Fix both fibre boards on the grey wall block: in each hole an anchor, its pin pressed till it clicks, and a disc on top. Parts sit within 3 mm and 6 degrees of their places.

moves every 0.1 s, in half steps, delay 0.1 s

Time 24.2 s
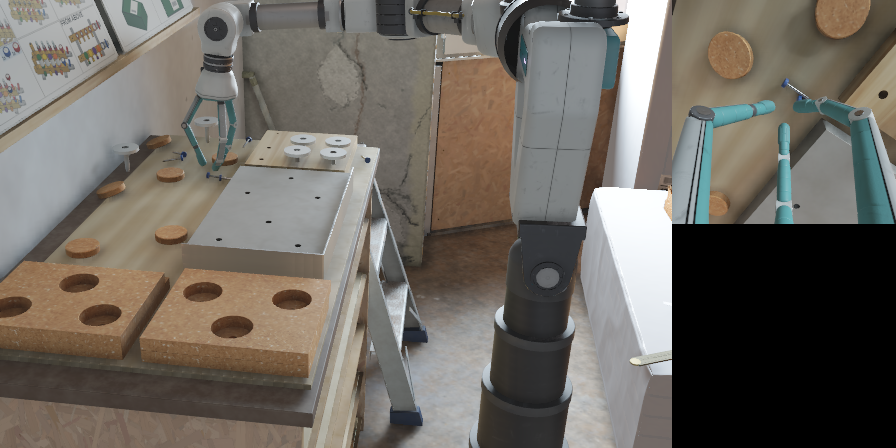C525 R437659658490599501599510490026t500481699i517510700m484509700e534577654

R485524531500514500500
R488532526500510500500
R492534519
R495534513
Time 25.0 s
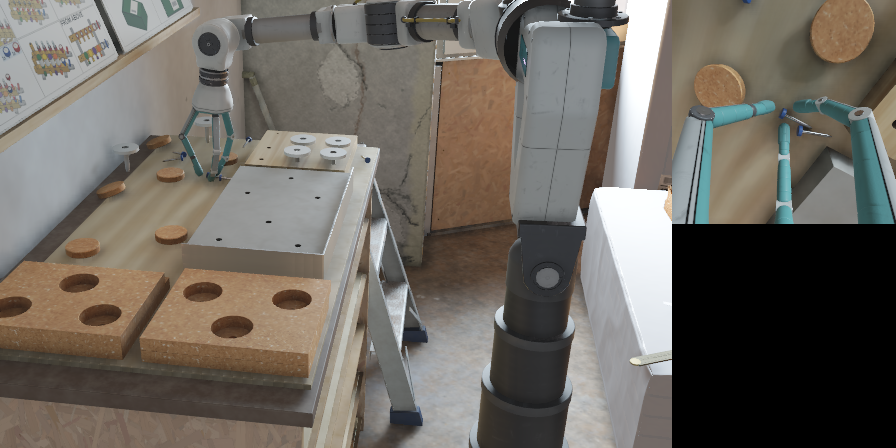C525 R434668666490599502598510482026t500481699i517510700m484510700e529581650

Rt500505500i496497500m505497500
Ri496497500
Rt500505500i495498500m505497500
Rt500505500i495498500m505497500
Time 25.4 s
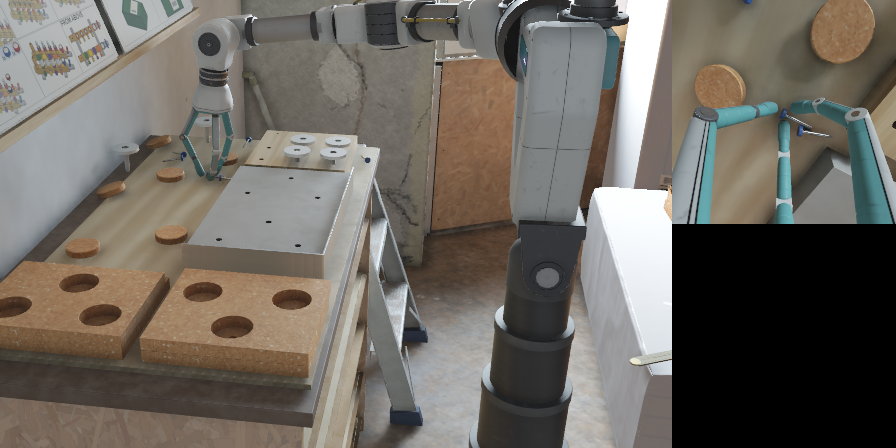C525 R434668666490599502598510482017t500485699i513507700m488507700e529581650

Rt500505500i495498500m505497500
Rt500505500i496497500m505497500
Rt500501500i495497500m501499500
Rt500503499i496497498m505497498
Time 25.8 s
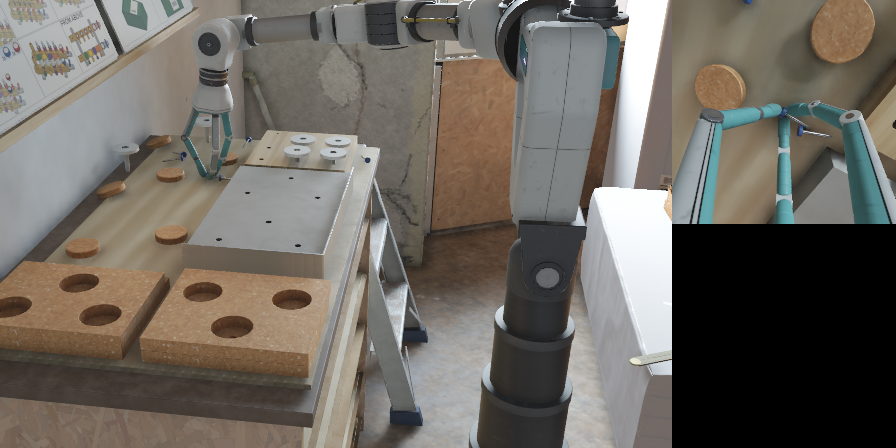C525 R434668666490599502598510482007t500490700i509506700m492505700e529581650

Rt500507497i491494496m510494495
Rt500508497i492495496
Rm508495496
hold
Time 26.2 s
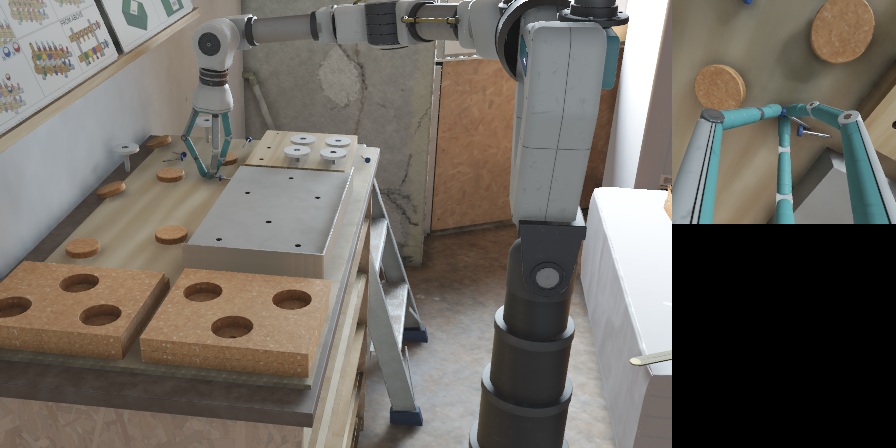C525 R434668666490599502598510482004t500490699i507505700m494504699e529581650

Rm507494497
hold
hold
R511470506502506498500
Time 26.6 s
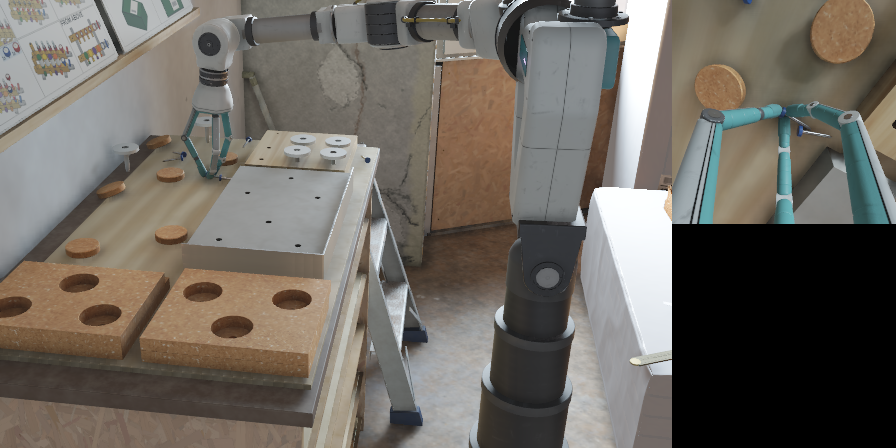C525 R434668666490599502598510482004t500491699i507505699m494504699e529581650

R521448517507516495500
R542440522518536492500e519460516
R561452520529552488500
R572462516538564488500
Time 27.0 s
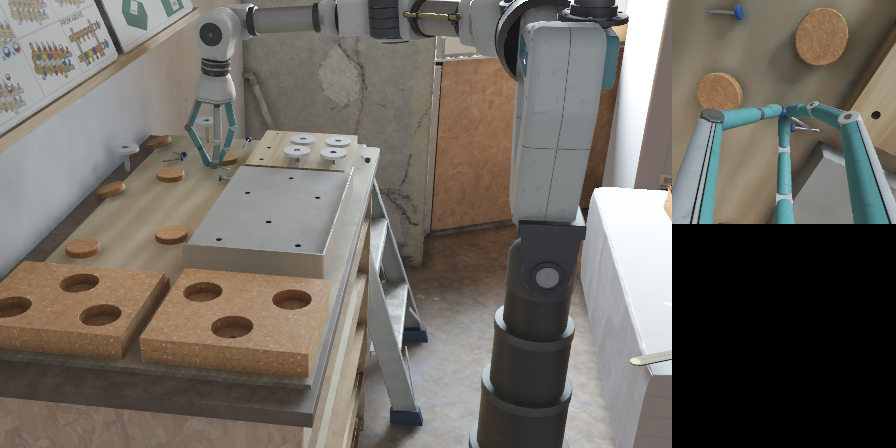C525 R437661669493599507596509474004t500491699i507505699m493504699e531577652

R576468517541568491500i494494497
R576470517544568495500
R574472516546568498500
R566474517549566503500
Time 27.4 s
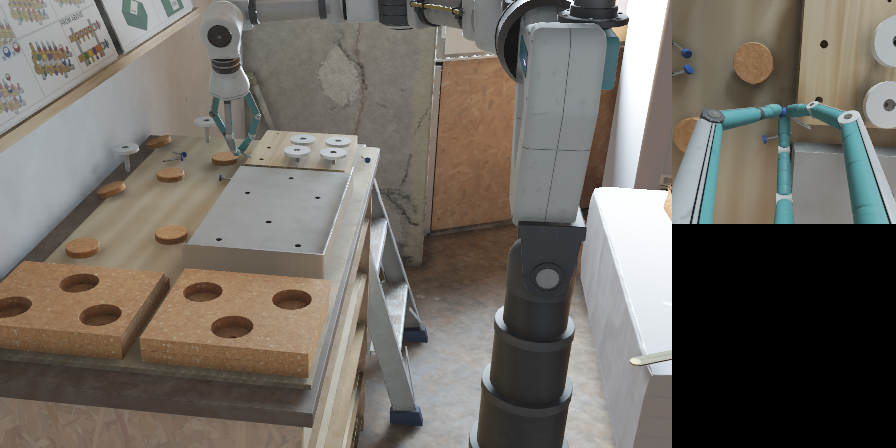C525 R449656673504596528582512445004t500491699i507505699m494504699e535572655

R555478518550564507500
R542482522553560512500
R532484523556558514500
R521488525558556517500
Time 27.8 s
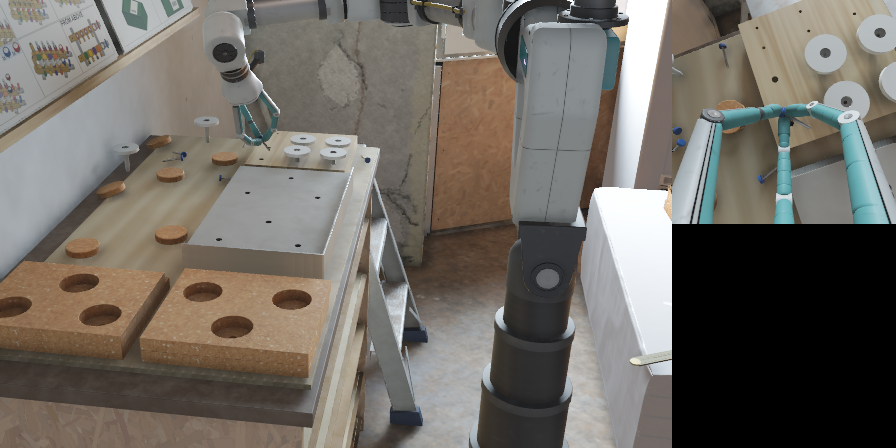C525 R461652678518585550555534424004t500491699i507505699m494504699e534570655

R510492527559552521500m506493497
R504494528560548524500e443518461
R502496529564544526500e435510453
R502496529565540531500e432500448
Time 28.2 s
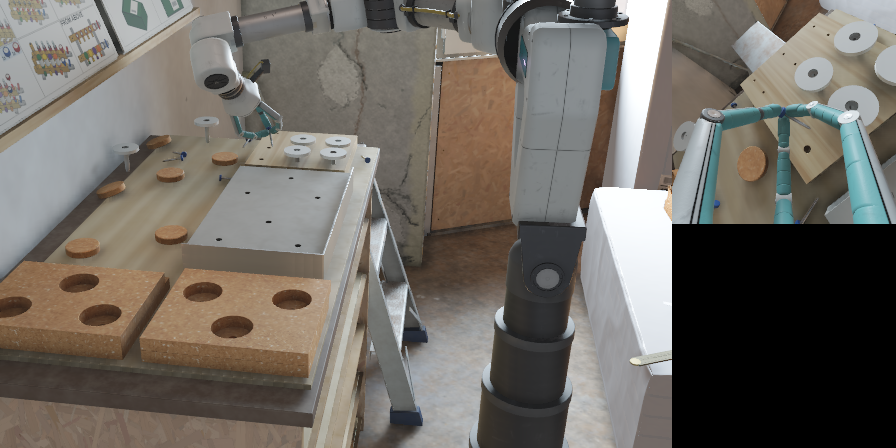C525 R465649685531563571520568430004t500490699i507504699m493503699e526573650

R500498529563534530500e429500441
R500508527551526528500e444516449
R499520522536516520500
R501520515520508511500
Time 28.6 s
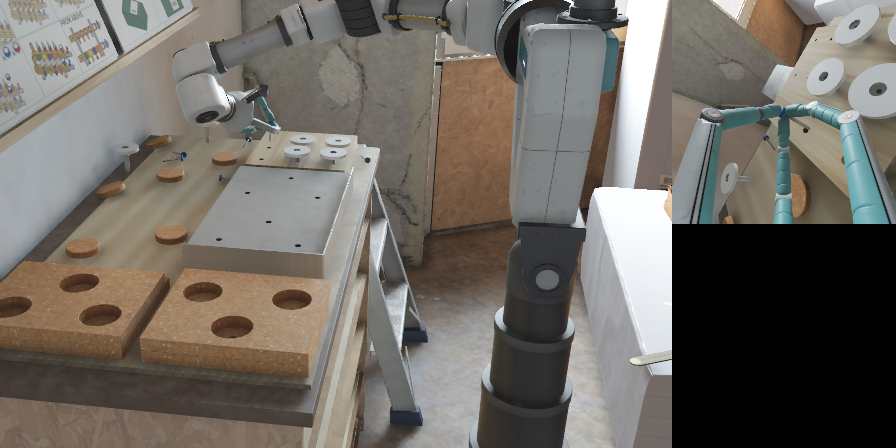C525 R465648691540540583494591459004t500490699i507504699m493503699e515573640

R503510507509502504500
hold
hold
hold
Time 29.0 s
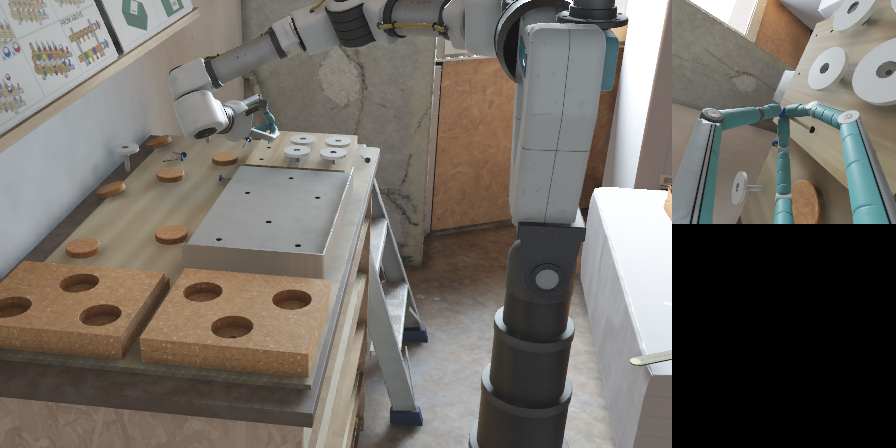C525 R465650694541534585488594468004t500490699i507504699m493503699e512576638

hold
R500498498
R502498498
R502498498
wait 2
R503504505
R504510511
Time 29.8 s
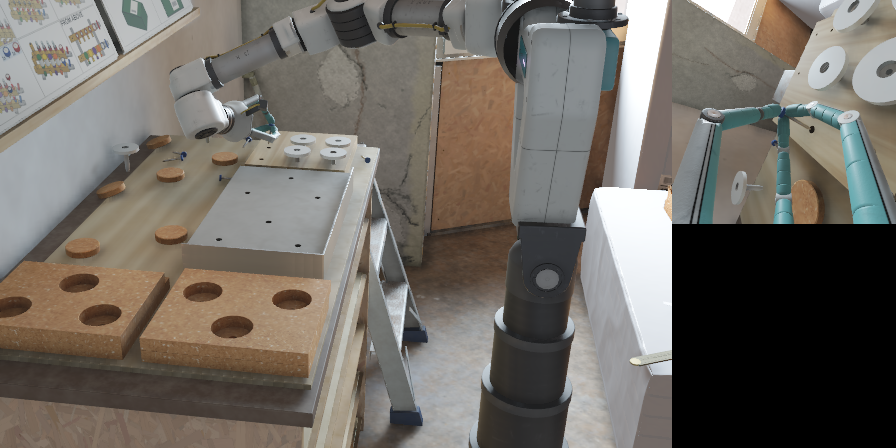C525 R465650694541534585488594468004t500490699i507504699m493503699e512576638

R503514513
R503512513
R501514504
R500518498i495494497
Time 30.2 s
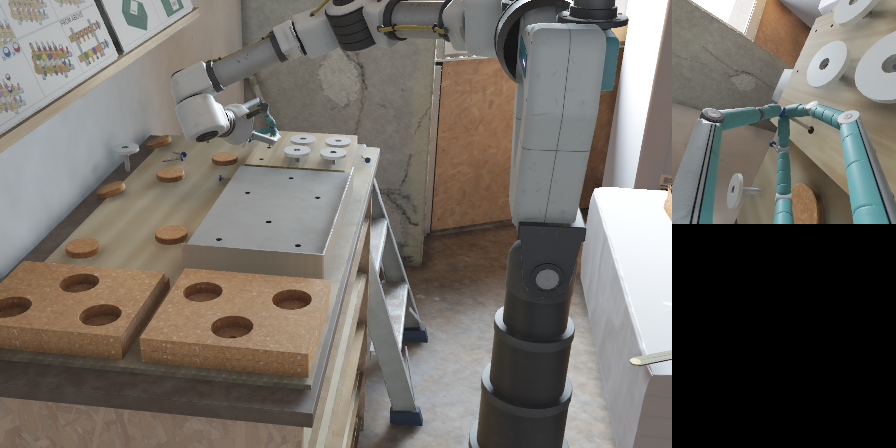C525 R466653696541534585488594468004t500490699i507504699m493503699e512578637

R498520491
R498518489t500506498i496495498m504495498
R500510492t500502499i499499499m501498499
Rt500499500i500501500m499500500
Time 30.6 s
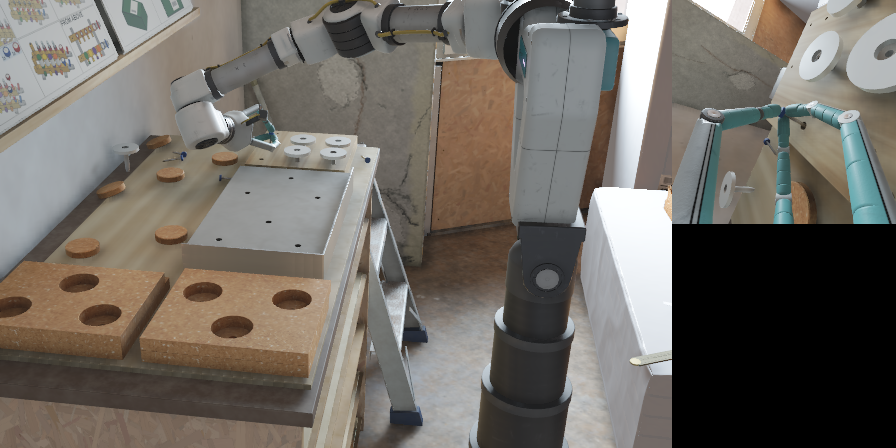C525 R465657696541534585488594468004t500490699i507504699m493503699e511581635

Rt500499500i501501500m499501500
Rt500498500i502501500m498501500
Rt500498500i503501500m498501500
Rt500495500i505503500m494503500
